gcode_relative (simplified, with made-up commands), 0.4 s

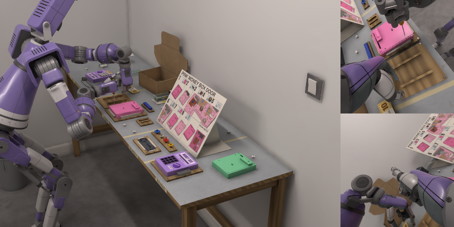R 474 -1 169, 67 74 6, 73 -68 10, 0, tips 66 95 80, 23 44 59, 5 42 50, -12 41 47. L 531 81 68, -5 57 -82, -8 82 57, 18, tips 15 -24 124, 15 -70 125, 7 -43 74, -10 -40 66. Base. Camera -324 -2287 1122, 40 81 -44, 90 -44 0

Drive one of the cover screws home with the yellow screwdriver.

T1 G91 G1 X-22.3 Y8.3 Z-2.8 A0.3 B-0.1 C20.6 S0.0
T2 G91 G1 X0.0 Y0.0 Z0.0 A0.0 B0.0 C0.0 S18.0
